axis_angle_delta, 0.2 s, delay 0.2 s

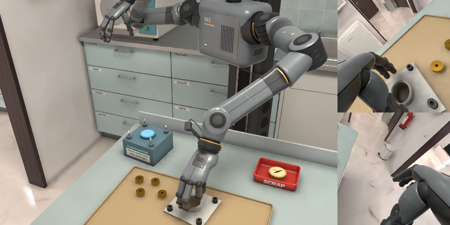R 477 -225 1187, 1 0 -100, 100 0 1, 96, tips 17 -13 122, 29 106 123, 6 107 125, -18 107 121. L 671 438 911, 0 -1 -100, -94 -33 1, 74, tips 17 -2 124, 28 -92 125, 6 -92 125, -13 -40 67. Base. Camera 1141 962 1570, -53 -70 -49, -78 62 -3

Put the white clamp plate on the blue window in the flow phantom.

right position: 0.0 0.0 0.0; thumb: 0.0 0.0 0.0
left position: -0.1 0.0 -0.6; rotation: 0.17 -0.11 -0.98 0.5; gripper: 7.3; thumb: 0.0 0.0 0.0; index: 0.0 0.0 0.0; middle: 0.0 0.0 0.0; ring: 0.0 0.0 0.0
base: 0.0 0.0 0.0
